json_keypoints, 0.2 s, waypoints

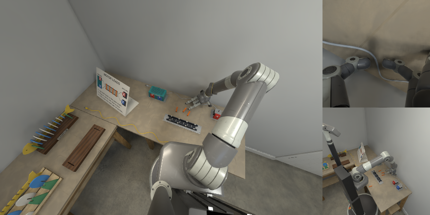R 657 -110 804, 16 14 -98, -48 88 4, 24, tips 0 -25 157, 30 122 159, 0 23 160, -30 122 159. Base. Camera 7 167 1694, 52 8 -85, 15 -99 0
{"arm": {"points": [637.6, -126.8, 921.7, 667.6, -129.7, 803.5, 646.4, -91.1, 805.4], "thumb": [0.0, -24.5, 157.1], "index": [30.3, 122.1, 159.4], "middle": [0.0, 22.9, 160.1], "ring": [-30.3, 122.4, 159.1]}, "base": [0.0, 0.0, 0.000]}

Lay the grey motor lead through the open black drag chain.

{"arm": {"points": [637.7, -126.3, 919.6, 666.6, -127.2, 801.4, 647.2, -91.9, 803.3], "thumb": [0.0, -21.4, 158.0], "index": [30.3, 125.8, 155.8], "middle": [0.0, 18.9, 160.1], "ring": [-30.3, 124.4, 157.1]}}
